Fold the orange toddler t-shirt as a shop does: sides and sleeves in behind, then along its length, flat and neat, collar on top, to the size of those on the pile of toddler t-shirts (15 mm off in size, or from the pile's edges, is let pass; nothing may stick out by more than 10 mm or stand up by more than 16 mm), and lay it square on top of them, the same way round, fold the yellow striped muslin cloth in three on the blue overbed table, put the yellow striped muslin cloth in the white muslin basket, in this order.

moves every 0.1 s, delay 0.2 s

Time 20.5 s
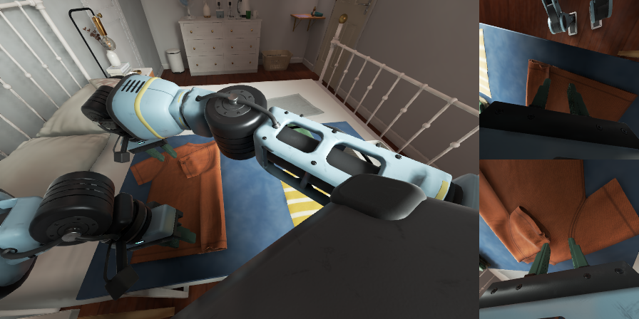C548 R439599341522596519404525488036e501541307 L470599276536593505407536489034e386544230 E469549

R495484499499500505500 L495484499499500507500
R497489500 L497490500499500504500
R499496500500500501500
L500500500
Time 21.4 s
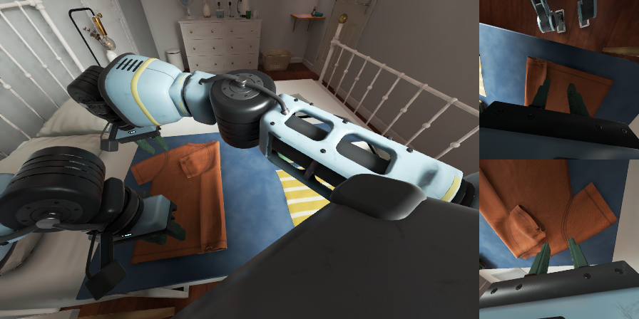C548 R437592341515597518402517488036e502537309 L467592275526597503404526488034e386537232 E469549

B516526501
B516526501
B513521501
B508512500
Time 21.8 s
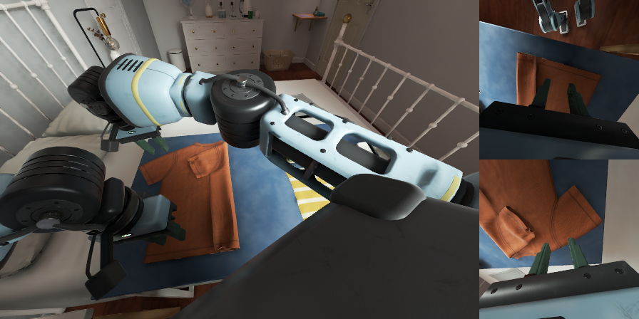C548 R437593341515597518402517488036e501537309 L467592275526597503404526488034e386537232 E469549

hold
hold
hold
hold
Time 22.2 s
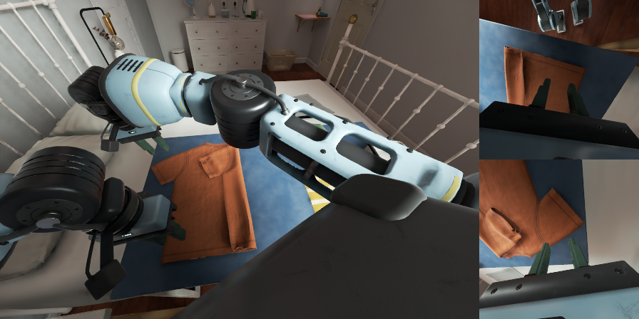C548 R437593341515597518402518488036e503537309 L467592275526596503404526488034e387537232 E469549

hold
hold
hold
R498502499500500501500 L498502499500500502500
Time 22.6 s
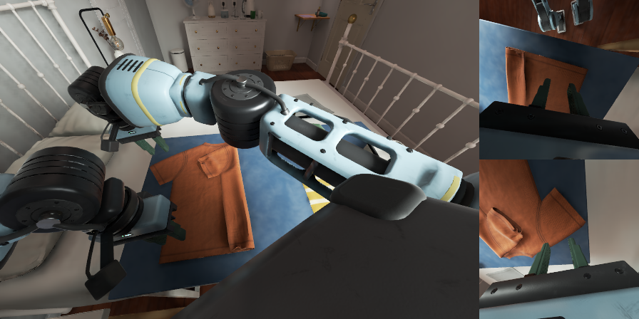C548 R437593341515597518402517488036e503537309 L467592275526597503404526488034e387537232 E469549

R495504498500500502500 L496504498500500503500
R494505497499500504500 L495505498499500504500
R493506496499500505500 L493506497499500506500
R492507496499500505500 L492507497499500507500
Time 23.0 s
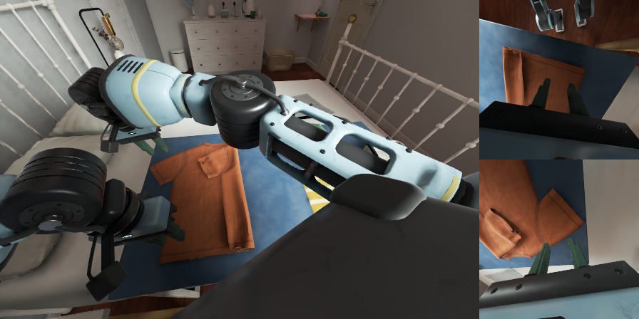C548 R436594340513598518402515488036e503537310 L466593275523597503403523488034e387537233 E469549

R490507495500500505500 L492507496499500507500
R489507496500500506500 L491508496499500508500
R490507496499500506500 L491508496499500508500
R492507496499501505500 L492507497500500507500
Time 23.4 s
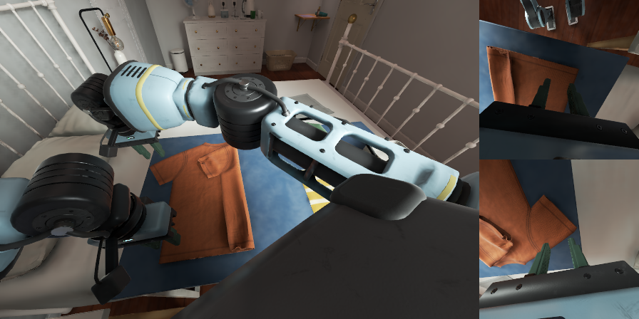C548 R432597338505598517401507488036e504539311 L462597273513599501402513488034e389536234 E469549

R492507496499500505500 L493507497500500506500
R493506497500500504500 L494506497499500505500
R495504498500500503500 L496504498499500504500
R497502498 L498502499
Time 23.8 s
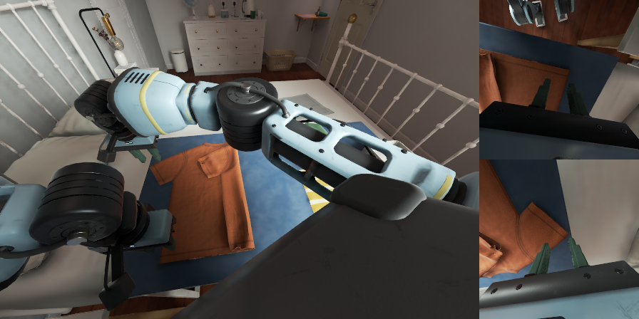C548 R428600336498599515401499488036e505541311 L459600272503600501401503488034e390535236 E469549

hold
hold
hold
R500502500 L500502500
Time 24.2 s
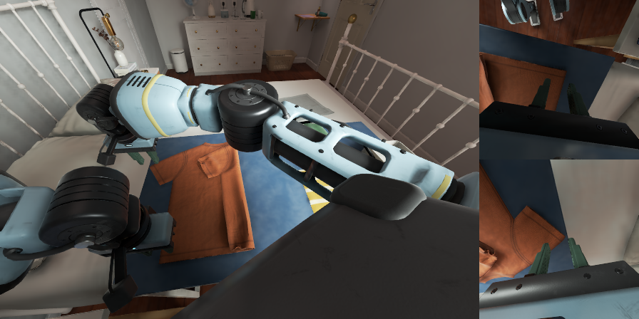C548 R427601336496599515401498488036e505541312 L458601271500600500401500488034e390535236 E469549

R499505500 L500505500
R499508500 L500508499
R499509500 L500509499
R499510501 L500510499
R499509501 L500510499
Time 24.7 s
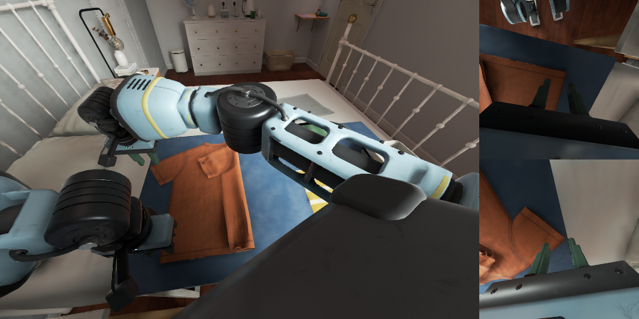C548 R427603336496599515401498488036e504543311 L458603271500600500401500488034e390537236 E469549

R499507500 L500508499
R499506500 L500506499500501501500
hold
L500501500500500500500
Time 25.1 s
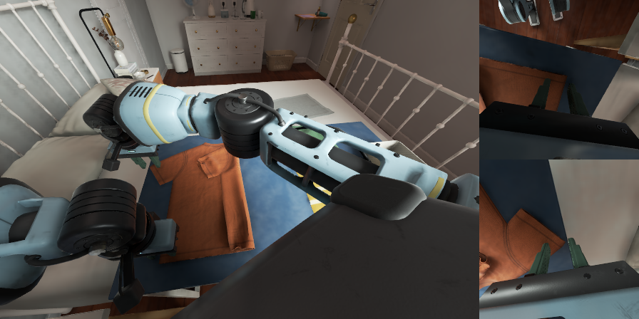C548 R426607336496599515401498488036e503545310 L458607271500600500401500488034e390539237 E469549

hold
hold
R500501500 L500501500
R500502500 L500502500
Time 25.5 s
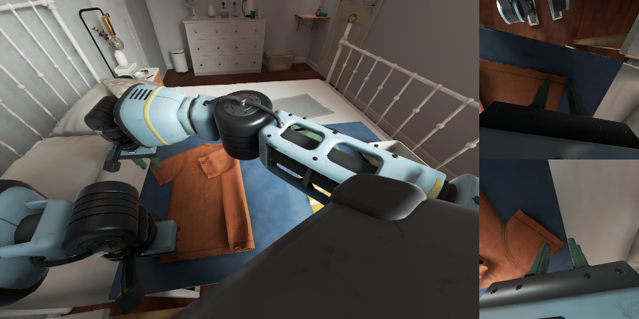C548 R426607336496599515401498488036e503545310 L458607271500600500401500488034e390539237 E469549

R500503500 L500503500
R500503500 L500503500
R500503501 L500503500
R500504501 L500503500
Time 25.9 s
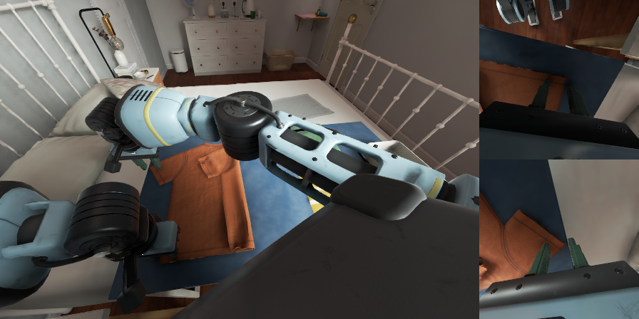C548 R426608336496599515401498488036e503545310 L458608271500600500401500488034e390540237 E469549

hold
hold
hold
R501503501500500501497 L501502500500500500497
R503503501 L503502500
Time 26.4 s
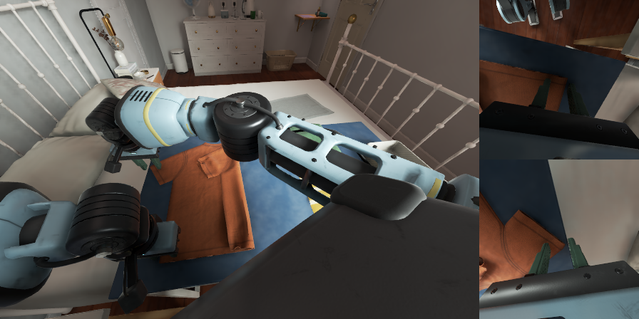C548 R426608336496599515401498488036e503545310 L458609271500600500401500488034e390540237 E469549

R505503501500500500497 L505502501499500501497
R506503502 L505502501
R506503502499500500497 L505503501500500500497
R506503501 L506503500
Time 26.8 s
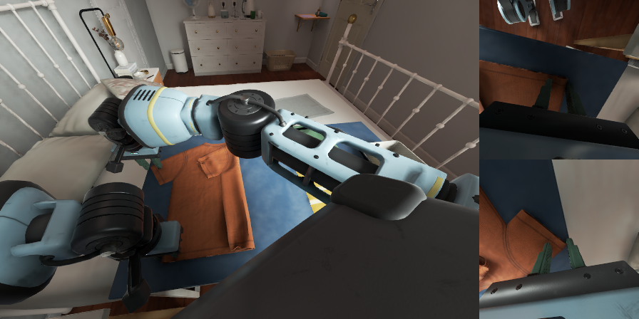C548 R428608336496599516401498488030e505545312 L460609271500600500401500488027e391540238 E469549

R504503501500500500497 L505502500500500500497
R502504501
R501504501500500500497 L500503500500500500497
R501503501
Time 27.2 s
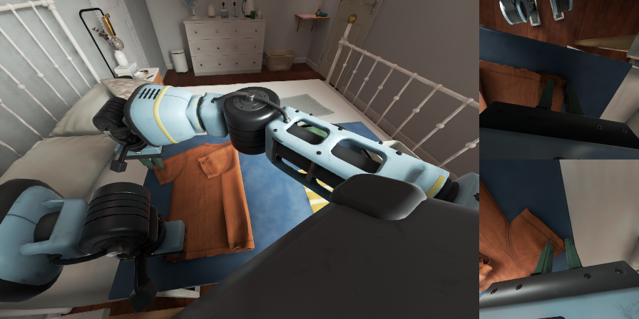C548 R429608336496599515401498488023e507545314 L462609271500600500401500488021e392540240 E469549

R500503501500500501497 L499503500499500501497
hold
R500503500500500500497 L499503500500500500497
L499503500500500500500
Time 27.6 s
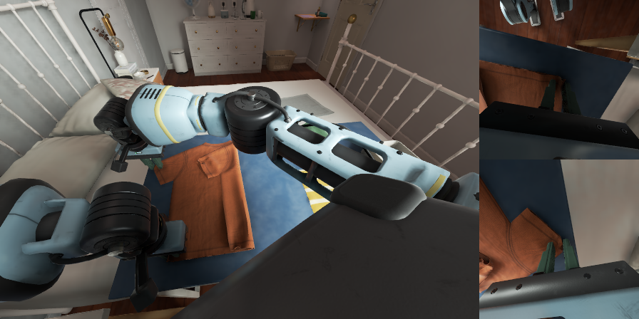C548 R429608337495599515401497488017e507545314 L462609271500600500401500488015e392540240 E469549

R499503500500500500497 L498503500500500501497
hold
R500503500500500500497 L499503500500500500497
hold
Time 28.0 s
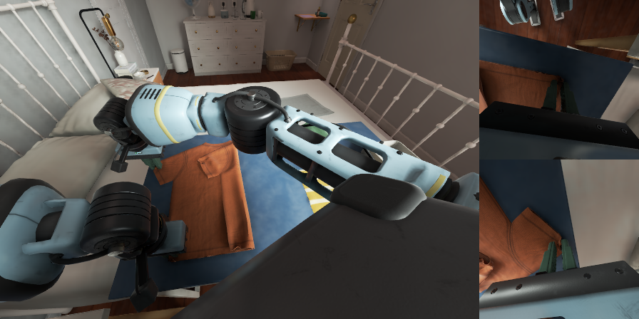C548 R430608337496599516401498488012e507545314 L462609271500600500401500488010e392540240 E469549

R499503500499500500497
hold
L499503500499500501497
hold
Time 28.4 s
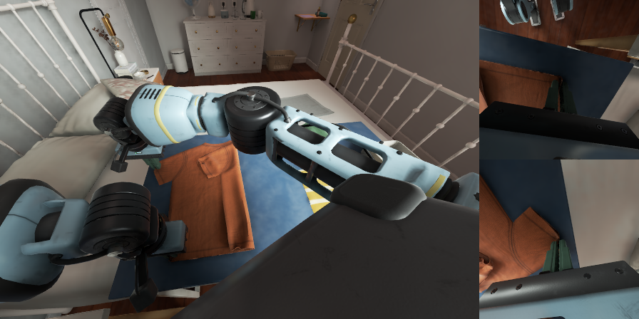C548 R430608337496599515401498488004e507545314 L462609271500600500401500488006e392541240 E469549

hold
L499503500500500500500
R500502500500500501500
R501499501500500502500 L499502500500500501500
R502494501500500502500 L499501500500500502500
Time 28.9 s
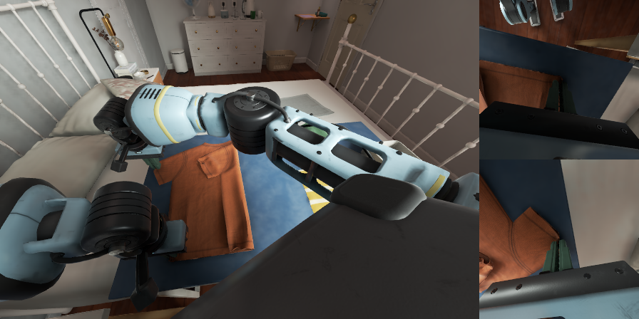C548 R430608337495599515401497488004e507545314 L462609271500600500401500488004e392540240 E469549

R503489501500500503500 L500499500500500503500
R504486500499500504500 L500498500499500504500
R506484501499500505500 L501497500499500504500
R508483502499500505500 L502496500500500504500
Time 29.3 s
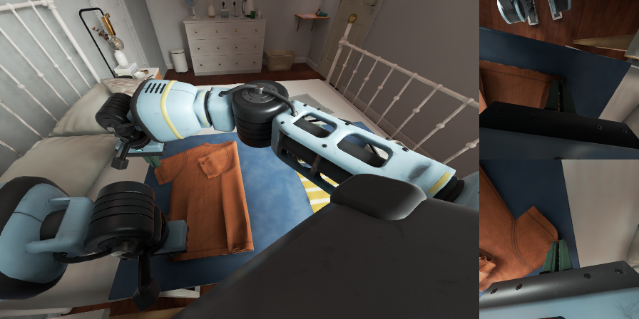C548 R431604337491599515401493488004e512542318 L462608271496600499401496489004e394539242 E469549

R510481502499500505500 L503495500500500505500
R512480501499500506500 L503495500499500505500
R516480502500500506500 L504495500499500505500
R519481503500500506500 L504495501499500505500
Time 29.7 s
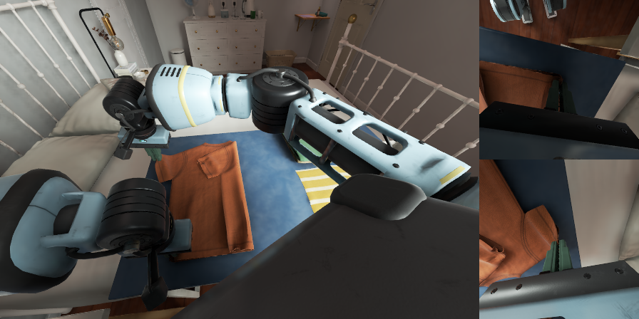C548 R435596337483598513402485488004e521538324 L463606271489599499401489489004e398537245 E469549

R521481503499500507500 L505495501500500506500
R524483503499500507500 L506495501500500506500
R527485504499500507500 L507495500499500506500
R529486504499500507500 L507496500499500507500
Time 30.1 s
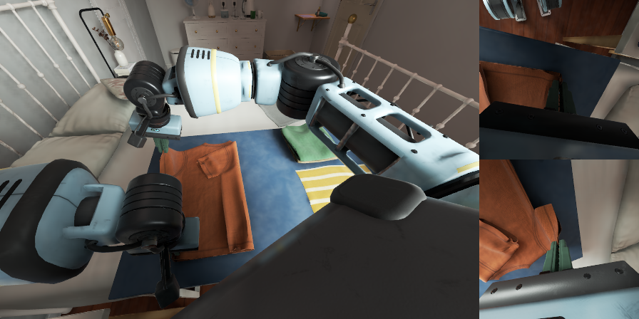C548 R445588338473595513404475488003e536535331 L465604272481598498402481489004e403534250 E469549

R530490504499500507500 L507496501499500507500
R532493504499500508500 L507496501499500506500
R532497504499500508500 L507497501499500506500
R532500504499500507500 L507499501499500507500
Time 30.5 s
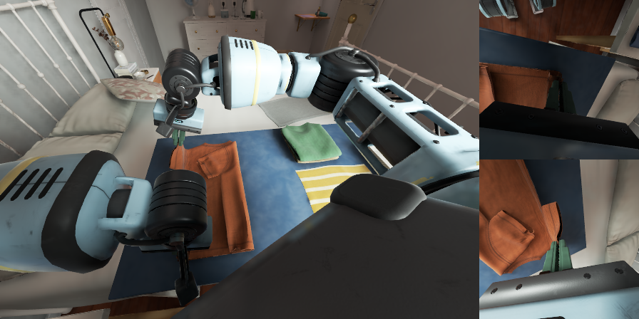C548 R458583340462592512408464489003e555535335 L468602272472596497405471489004e411532255 E469549

R531503504498500507500e543507499 L507500501499500507500
R530507504499500507500e543507496 L507500501500500506500e518496510
R528510503499500507500 L507500501500500506500e520491508
R525511503499500507500 L506500501499500506500e522490508
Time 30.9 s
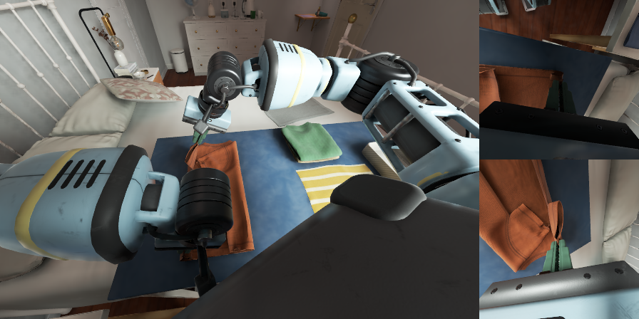C548 R471584341452587510412453490003e575538334 L471601272462593496408462489004e419530259 E469549

R523516503499500507500 L505503500499500506500e520493507
R520515503499500507500 L504502501500500505500e517492505
R517516502499500506500 L504503501499500505500e516495505
R513516502499500505500 L503503500499500505500
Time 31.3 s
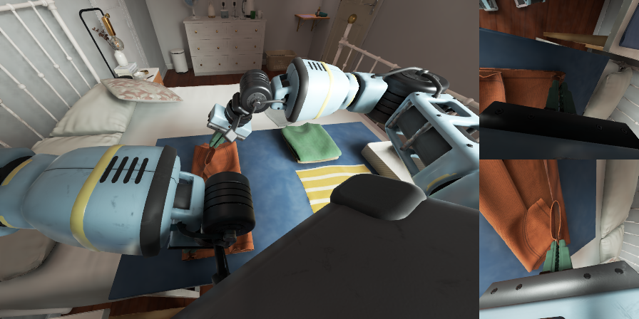C548 R481590343443582509418444491003e589544331 L473602272454589495412454490004e427526262 E469549

R511517502500500505500 L503503500500500505500
R509517501500500505500 L502503500500500504500
R507515500499500505500 L502503501499500504500e506505503
R505514500499500504500 L501503500499500503500e504509503
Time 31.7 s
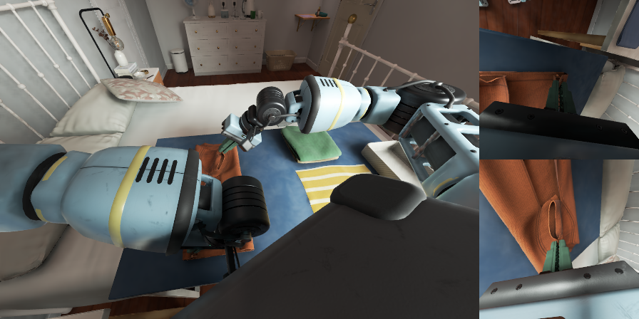C548 R486597343437577508423437491003e597548328 L475604273448585494415448490004e433527264 E469549

R503512501500500503500 L501502500500500503500e504507503
R502509501500500503500 L500502500500500503500
R502507500
hold
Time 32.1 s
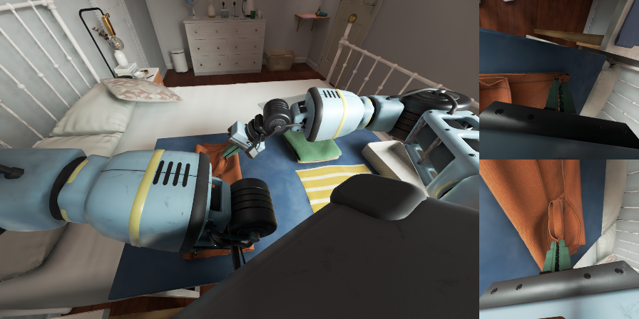C548 R488602343433574507426433491003e600551326 L475605273444583494418444490004e435530265 E469549

hold
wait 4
L502499500500500499500
L504499501500499497500
L505499501501499496500
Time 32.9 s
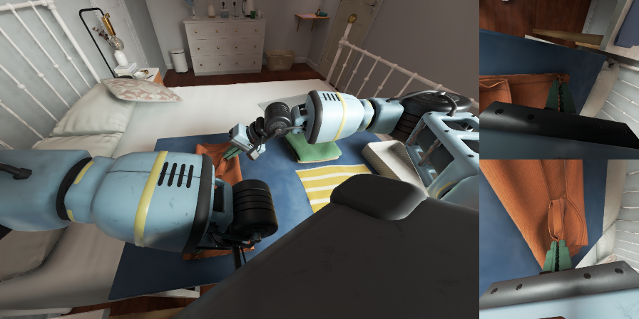C548 R488603343432573507426433491003e600551326 L475605273445583493418444490004e435530265 E469549

L505499501501500496500
L505499500500500497500
L505499500500500497500
hold
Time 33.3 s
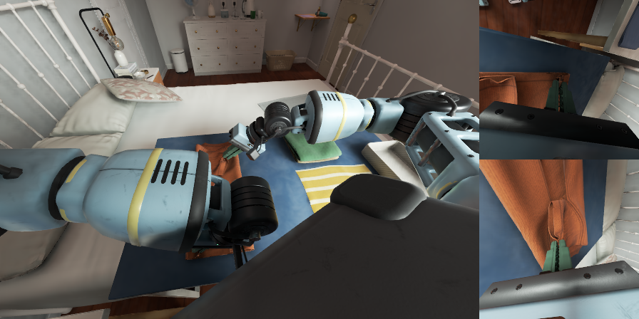C548 R488603344432573507426433491003e600551326 L478605273449586494415449489004e434530265 E469549

hold
hold
hold
R503495500501500499527 L501496500500500499526
R506491500501500498500 L503493500
